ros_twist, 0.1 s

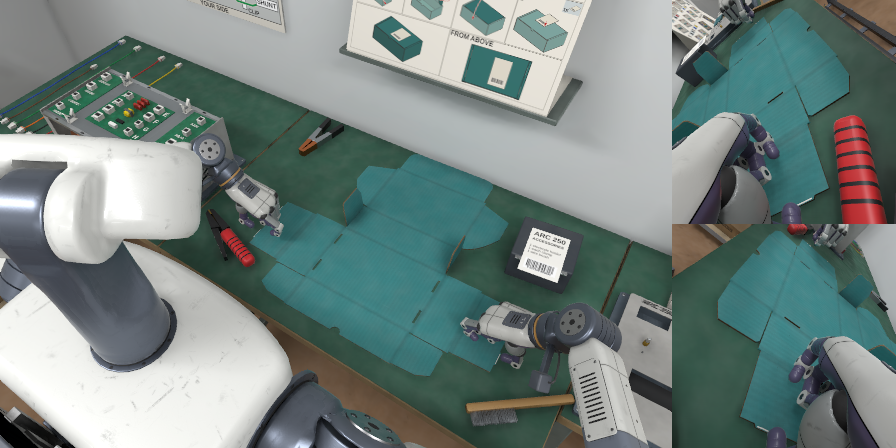R 467 -265 18, 2 8 -100, 9 99 8, 30, tips 16 16 107, 16 78 108, 6 44 74, -10 41 66, -21 39 59. L 468 276 18, 1 -9 -100, -8 99 -9, 29, tips 16 -16 107, 16 -78 107, 6 -43 75, -10 -40 66, -22 -39 60. Base. Camera -25 -306 913, 51 39 -77, 55 -83 -5

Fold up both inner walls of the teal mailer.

right_twist: {linear: {x: 0.004, y: -0.007, z: -0.062}, angular: {x: 0.00, y: 0.00, z: 0.00}}
right_gripper: {position: 0.030}
right_thumb: {thumb_x: 0.000, thumb_y: 0.000, thumb_z: 0.000}
right_index: {index_x: 0.000, index_y: 0.000, index_z: 0.000}
right_middle: {middle_x: 0.000, middle_y: 0.000, middle_z: 0.000}
right_ring: {ring_x: 0.000, ring_y: 0.000, ring_z: 0.000}
right_little: {little_x: 0.000, little_y: 0.000, little_z: 0.000}
left_twist: {linear: {x: -0.009, y: -0.002, z: -0.063}, angular: {x: 0.07, y: 0.04, z: 0.09}}
left_gripper: {position: 0.029}
left_thumb: {thumb_x: 0.000, thumb_y: 0.000, thumb_z: 0.000}
left_index: {index_x: 0.000, index_y: 0.000, index_z: 0.000}
left_middle: {middle_x: 0.000, middle_y: 0.000, middle_z: 0.000}
left_ring: {ring_x: 0.000, ring_y: 0.000, ring_z: 0.000}
left_little: {little_x: 0.000, little_y: 0.000, little_z: 0.000}
cmd_vel: {linear: {x: 0.000, y: 0.000}, angular: {z: 0.00}}
